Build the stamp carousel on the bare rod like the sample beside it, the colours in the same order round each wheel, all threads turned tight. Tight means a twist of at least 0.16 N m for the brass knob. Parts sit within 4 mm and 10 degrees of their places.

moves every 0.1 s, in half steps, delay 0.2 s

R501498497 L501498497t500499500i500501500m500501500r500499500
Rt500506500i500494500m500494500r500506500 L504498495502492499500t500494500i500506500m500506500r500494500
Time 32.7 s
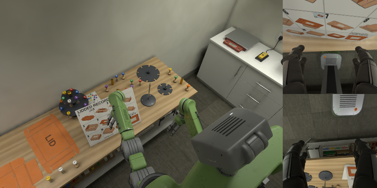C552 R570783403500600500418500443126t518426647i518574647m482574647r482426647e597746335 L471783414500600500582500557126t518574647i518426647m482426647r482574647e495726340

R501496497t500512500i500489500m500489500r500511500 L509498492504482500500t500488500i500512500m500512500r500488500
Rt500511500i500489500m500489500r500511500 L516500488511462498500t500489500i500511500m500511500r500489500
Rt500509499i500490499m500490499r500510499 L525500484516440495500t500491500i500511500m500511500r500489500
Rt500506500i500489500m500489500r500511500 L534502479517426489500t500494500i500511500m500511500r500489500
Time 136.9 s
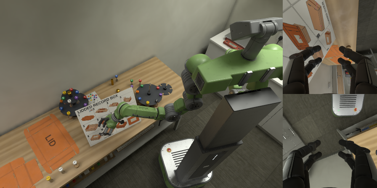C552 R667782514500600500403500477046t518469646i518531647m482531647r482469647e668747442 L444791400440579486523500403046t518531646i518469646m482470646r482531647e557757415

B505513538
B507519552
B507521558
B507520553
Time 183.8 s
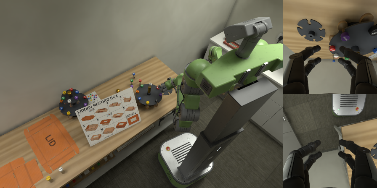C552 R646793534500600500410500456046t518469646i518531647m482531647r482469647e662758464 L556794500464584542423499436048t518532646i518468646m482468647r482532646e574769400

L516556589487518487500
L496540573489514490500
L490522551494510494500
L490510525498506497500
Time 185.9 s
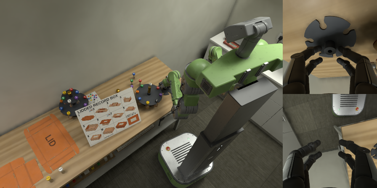C552 R646793534500600500410500456046t518469646i518531647m482531647r482469647e662758464 L562821526486591538406500465040t518528647i518472647m482473647r482527647e574772425

L499498498t500498499i500503499m500504499r500497499
L499500498t500487494i500519491m500516492r500484492
L499500498t500476487i500535480m500529482r500471482
L502488499t500471484i500541475m500533478r500467478
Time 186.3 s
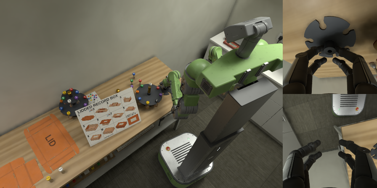C552 R646793534500600500410500456046t518469646i518531647m482531647r482469647e662758464 L562821526486591538406500465024t518519648i518479648m482485647r482515646e574772425

L501474497m500525484r500475484
L501448497500496500500t500470484i500543475m500527484r500473484
L501424497500494500500
L501402502500490500500m500527483
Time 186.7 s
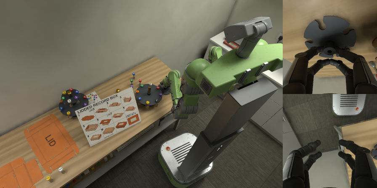C552 R646793534500600500410500456046t518469646i518531647m482531647r482469647e662758464 L562819526486591539406500465021t518518646i518481646m482495640r482505640e574772425

L500392500500488500500
L500388500500486500500
L502388499500484500500
L503386501500484500500
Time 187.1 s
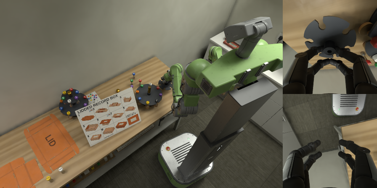C552 R646793534500600500410500456046t518469646i518531647m482531647r482469647e662758464 L562801526483591538409500459021t518517646i518480646m482495642r482505642e574770429

L503386501500484500500
L500386500498484501500
L499390498498484501500
L488404489500484500500
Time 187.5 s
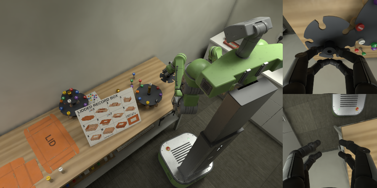C552 R646793534500600500410500456046t518469646i518531647m482531647r482469647e662758464 L562778526479591536414500449021t518517646i518480646m482495642r482505642e575764439

L471424473500484500500
L448454455500484500500
L429478440500486500500
L420492432500486500500
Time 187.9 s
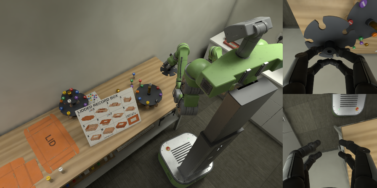C552 R646793534500600500410500456046t518469646i518531647m482531647r482469647e662758464 L559759523475591533420500440021t518517646i518480646m482495642r482505642e574752444

L418498429500484500500
L419504431498484501500
L420512432498484501500
L424520435498484501500
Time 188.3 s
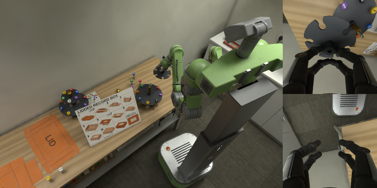C552 R646793534500600500410500456046t518469646i518531647m482531647r482469647e662758464 L541756508472591530428501431021t518517646i518480646m482495642r482505642e570752434

L431526439498486501500
L448524455498490501500
L468516471500494500500
L484506486500496500500
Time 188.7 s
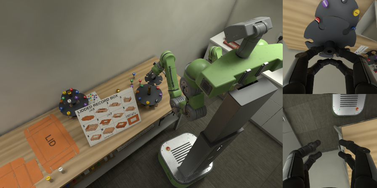C552 R646793534500600500410500456046t518469646i518531647m482531647r482469647e662758464 L527760497469591527435500424021t518517646i518480646m482495642r482505642e569755429

hold
hold
hold
L502500496
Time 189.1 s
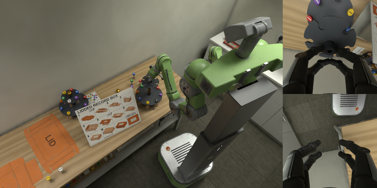C552 R646793534500600500410500456046t518469646i518531647m482531647r482469647e662758464 L522762493469591526437500422021t518517646i518480646m482495642r482505642e569757428

L501504497
L501508497499500498500
L501510497i500543474m500527482r500473482
L501510497501500497500e503504493
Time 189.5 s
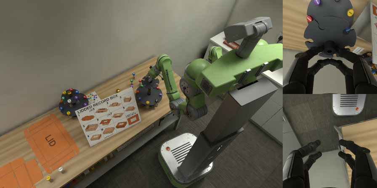C552 R646793534500600500410500456046t518469646i518531647m482531647r482469647e662758464 L522763493468591526437500422021t518517646i518480646m482495642r482505642e569758427

L501510497e505502492
L502508496
L502510496
L502508499
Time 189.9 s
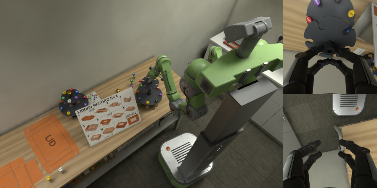C552 R646793534500600500410500456046t518469646i518531647m482531647r482469647e662758464 L522766493470592526437501422021t518517646i518480646m482495642r482505641e569758426

L502510499
L502510499
L501510497
L501508497e504502491
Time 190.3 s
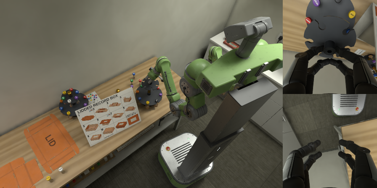C552 R646793534500600500410500456046t518469646i518531647m482531647r482469647e662758464 L522768493470592526437501422021t518517646i518480646m482495642r482505641e570760426

L501508497e504500491
Le501500494
hold
hold
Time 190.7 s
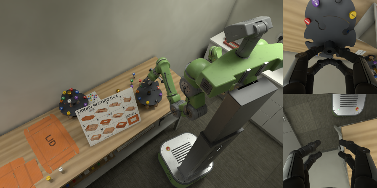C552 R646793534500600500410500456046t518469646i518531647m482531647r482469647e662758464 L522770493470592526437501422021t518517646i518480646m482495642r482505641e571761424

L502506499500502500500
L502516499
L501526497500504500500
L501528497
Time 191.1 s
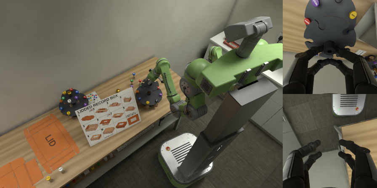C552 R646793534500600500410500456046t518469646i518531647m482531647r482469647e662758464 L522772493470592526437501423021t518517646i518480646m482495642r482505641e571762424

L501520497
L502512499
hold
hold
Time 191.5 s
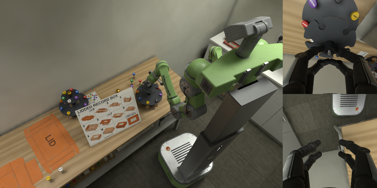C552 R646793534500600500410500456046t518469646i518531647m482531647r482469647e662758464 L522777493470592526435501424021t518517646i518480646m482495642r482505641e572764422

hold
L501500497t500477490i500535482m500521487r500479487
Lt500492498i500513496m500508497r500492497
Lt500501500i500500501m500500501r500500501
Li500499500m500499500r500501500
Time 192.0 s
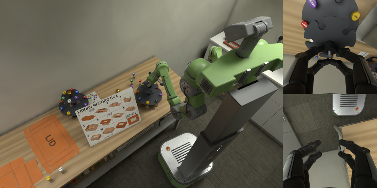C552 R646793534500600500410500456046t518469646i518531647m482531647r482469647e662758464 L522777493470592526435501424021t518517646i518480646m482495642r482505642e572764422

Lt500501499i500499499m500499499r500501499
Lt500501499i500498499m500499499r500501499
Lt500505500i500495500m500492501r500508501
Lt500510501i500491500m500484503r500516503
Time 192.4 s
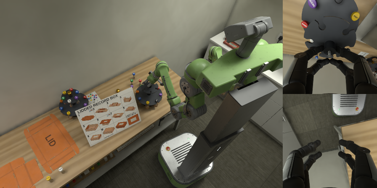C552 R646793534500600500410500456046t518469646i518531647m482531647r482469647e662758464 L522777493470592526435501424026t518520646i518478647m482493643r482507643e572764422

Lt500508500i500494500m500483503r500517503
Lt500503500i500498500m500487502r500513502
Lm500493501r500507501
Lm500496501r500504501
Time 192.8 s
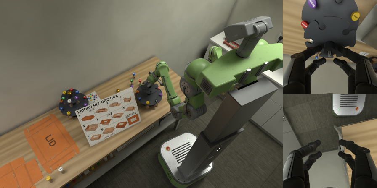C552 R646793534500600500410500456046t518469646i518531647m482531647r482469647e662758464 L522778493470592526435501424042t518529646i518471646m482480645r482521645e572764422

hold
hold
L509494492t500501500m500499500
L518488484r500501500
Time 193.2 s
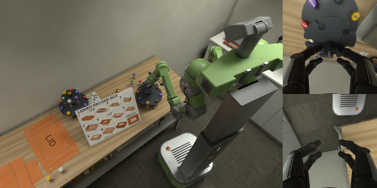C552 R646793534500600500410500456046t518469646i518531647m482531647r482469647e662758464 L522777493470592526435501424041t518528646i518471646m482472646r482528646e572764422

L532480473
L539472468
L527472479499502498500
L501474497
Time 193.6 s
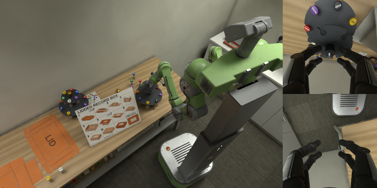C552 R646793534500600500410500456046t518469646i518531647m482531647r482469647e662758464 L528774489470592526435501424042t518529646i518471646m482472646r482529646e574763418

L461482529495502496500
L430492558494504494500
L416506576493504493500
L419518582494504494500
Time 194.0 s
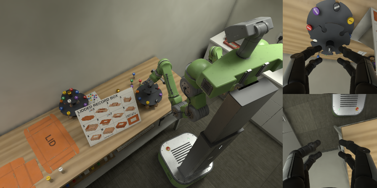C552 R646792534500600500410500456046t518469646i518531647m482531647r482469647e662758464 L524770492473593525434501425042t518529646i518471646m482472646r482529646e572760422

L440540585494504494500e449486572
L462562586496504493500e465494560
L479580587497504495500
L488588586497504495500
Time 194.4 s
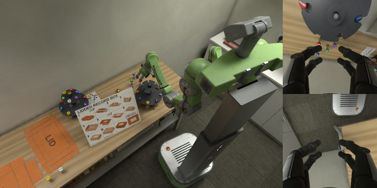C552 R646793534500600500410500456046t518469646i518531647m482531647r482469647e662758464 L509777509479596520432500427042t518529646i518471646m482472646r482529646e560756440

L491588584495504496500
L491582579497504495500
L493562561498502497500
L497540537
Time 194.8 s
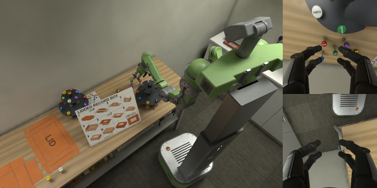C552 R646793534500600500410500456046t518469646i518531647m482531647r482469647e662758464 L506797529484598515430500429042t518529646i518471646m482472646r482529646e553756455

L501518516502502499500
hold
hold
hold
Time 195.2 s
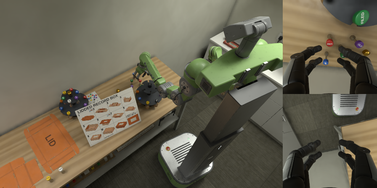C552 R646793534500600500410500456046t518469646i518531647m482531647r482469647e662758464 L505802534486598515429500429042t518529646i518471646m482471646r482529646e551755459

L498522501501498502500t500498500i500502500m500502500r500498500
L496542505t500496500i500504500m500503500r500496500
L496546505t500498500m500504500
L498536504t500489497i500517495m500518495r500483495
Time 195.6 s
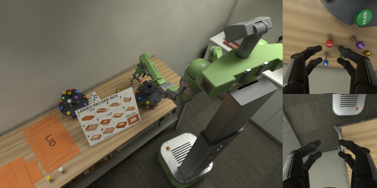C552 R646793534500600500410500456046t518469646i518531647m482531647r482469647e662758464 L505805534485598515430500429040t518528646i518472646m482472646r482528646e551755459

L500522500t500498500i500504500m500504500r500496500
Lt500490498i500514496m500513496r500486496
Lt500504502i500491502m500492502r500508502
Li500491502
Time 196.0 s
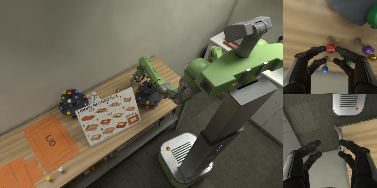C552 R646793534500600500410500456046t518469646i518531647m482531647r482469647e662758464 L504812536485598515430500429022t518521645i518483645m482483644r482517644e551756459

Lt501506502i500490503m500490503r500510503
Lt500502500i500497501
hold
L501498497t500493500i500507500m500506500r500495500
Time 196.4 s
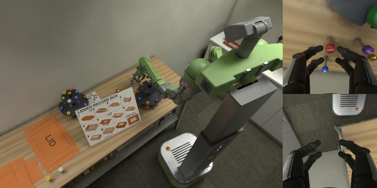C552 R646793534500600500410500456046t518469646i518531647m482531647r482469647e662758464 L504812536485598515430500429035t518525647i518474647m482476646r482524646e551756459

Lt500488500i500512500m500512500r500489500
Lt500488500i500512500m500512500r500488500
Lt500493497i500512496m500512496r500488496
L501494497t500483491i500528485m500523487r500476487
